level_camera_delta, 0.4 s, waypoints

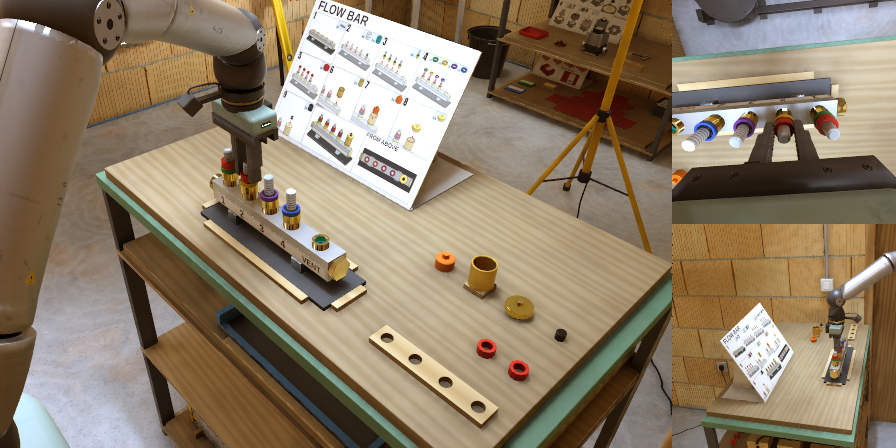R -134 527 855, 0 100 1, -68 0 73, 25. Base. Camera 668, 1 59 80, 100 -2 0

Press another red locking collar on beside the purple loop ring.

R500490500499500500511 B500500500
